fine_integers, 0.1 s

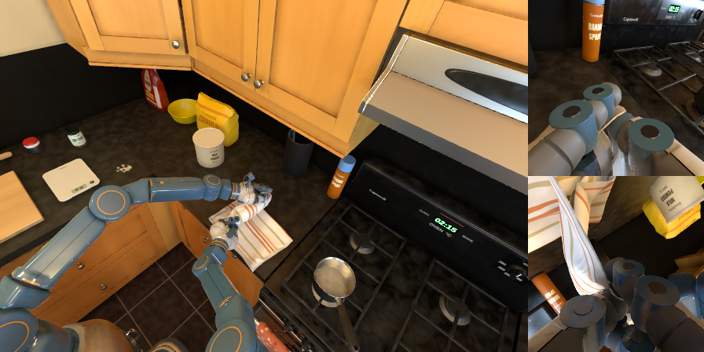R 626 84 1070, 84 47 -25, -23 75 62, 0, tips 0 4 110, 24 0 115, -22 -8 110. L 791 66 1088, 74 -58 -34, -52 -82 25, 0, tips 0 -1 113, 22 -5 118, -22 -4 117. Camera 296 -293 1870, 53 41 -74, 67 -74 8
62619,8419,106953,1725,19034,8310,0,0,426,11028,2351,12,11497,-2197,-787,10980,79084,6614,108758,21795,-4353,13952,0,0,-92,11281,2210,-466,11764,-2197,-445,11687

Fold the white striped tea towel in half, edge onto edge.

62299,5953,104525,3322,19297,8925,0,0,1318,10184,1535,-1043,10713,-1559,-1069,10809,78795,4253,106666,21783,-4169,14032,0,0,-1281,10302,1524,643,11087,-1562,493,11045
